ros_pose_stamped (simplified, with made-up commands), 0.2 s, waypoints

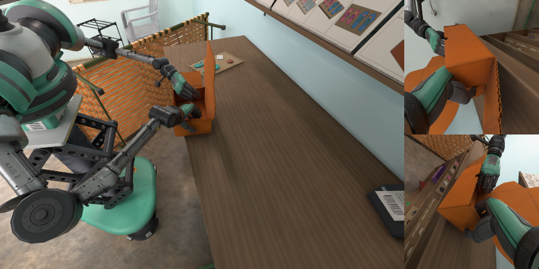R 523 -100 845, 49 1 -87, 13 99 8, 34, tips 16 22 124, 21 72 125, 4 71 125, -12 68 121, -27 70 109. L 565 99 840, 81 -13 -57, 15 99 -1, 0, tips 15 -41 121, 23 -56 120, 3 -54 116, -15 -80 123, -28 -83 109. Base. Camera 476 -617 1369, 10 66 -75, 98 -20 -4
right_pose: {position: {x: 0.5228, y: -0.1004, z: 0.8454}, orientation: {x: 0.074, y: 0.964, z: 0.024, w: 0.255}}
right_gripper: {position: 0.0338}
right_thumb: {thumb_x: 0.0157, thumb_y: 0.0225, thumb_z: 0.1239}
right_index: {index_x: 0.0213, index_y: 0.0716, index_z: 0.1254}
right_middle: {middle_x: 0.0042, middle_y: 0.0709, middle_z: 0.1249}
right_ring: {ring_x: -0.0121, ring_y: 0.0676, ring_z: 0.1214}
right_little: {little_x: -0.0275, little_y: 0.0700, little_z: 0.1093}
left_pose: {position: {x: 0.5653, y: 0.0995, z: 0.8400}, orientation: {x: 0.063, y: 0.883, z: -0.039, w: 0.464}}
left_gripper: {position: 0.0000}
left_thumb: {thumb_x: 0.0150, thumb_y: -0.0408, thumb_z: 0.1212}
left_index: {index_x: 0.0235, index_y: -0.0556, index_z: 0.1199}
left_middle: {middle_x: 0.0026, middle_y: -0.0536, middle_z: 0.1159}
left_ring: {ring_x: -0.0145, ring_y: -0.0800, ring_z: 0.1232}
left_little: {little_x: -0.0280, little_y: -0.0828, little_z: 0.1091}
base: {forward: 0.0000, left: 0.0000, turn_left: 0.000}

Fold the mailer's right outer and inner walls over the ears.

right_pose: {position: {x: 0.5256, y: -0.1055, z: 0.8367}, orientation: {x: 0.075, y: 0.954, z: 0.017, w: 0.290}}
right_gripper: {position: 0.0260}
right_thumb: {thumb_x: 0.0157, thumb_y: 0.0265, thumb_z: 0.1229}
right_index: {index_x: 0.0213, index_y: 0.0656, index_z: 0.1243}
right_middle: {middle_x: 0.0042, middle_y: 0.0679, middle_z: 0.1239}
right_ring: {ring_x: -0.0121, ring_y: 0.0646, ring_z: 0.1214}
right_little: {little_x: -0.0275, little_y: 0.0660, little_z: 0.1093}
left_pose: {position: {x: 0.5640, y: 0.0989, z: 0.8320}, orientation: {x: 0.066, y: 0.875, z: -0.043, w: 0.477}}
left_thumb: {thumb_x: 0.0188, thumb_y: -0.0580, thumb_z: 0.1136}
left_index: {index_x: 0.0226, index_y: -0.0511, index_z: 0.1180}
left_middle: {middle_x: 0.0046, middle_y: -0.0459, middle_z: 0.1119}
left_ring: {ring_x: -0.0144, ring_y: -0.0799, ring_z: 0.1232}
left_little: {little_x: -0.0280, little_y: -0.0830, little_z: 0.1091}
